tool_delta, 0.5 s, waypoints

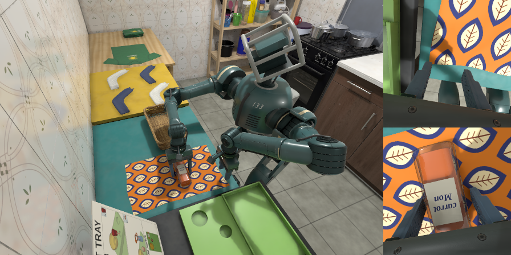R -31 788 568, 9 96 -28, -95 0 -32, 70. L 157 745 540, 0 100 0, -32 0 95, 48. Base. Camera 810, 1 67 74, 100 -2 0

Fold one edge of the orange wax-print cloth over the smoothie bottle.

R510494456502498490501 L499499499 B500500500
